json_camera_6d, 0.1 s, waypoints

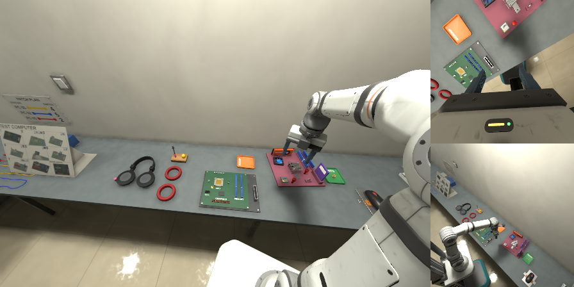R 321 50 574, 0 73 68, 83 38 -40, 75. Head 24 43. Camera 735, 0 -73 -68
{"arm": {"position": [0.321, 0.050, 0.574], "rotation": [0.550, -0.566, 0.614, 0.835, 0.375, -0.403], "gripper": 0.075}, "head": [0.421, 0.748]}

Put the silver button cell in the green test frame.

{"arm": {"position": [0.411, 0.081, 0.643], "rotation": [0.836, -0.374, 0.403, 0.549, 0.571, -0.610], "gripper": 0.022}, "head": [0.415, 0.744]}
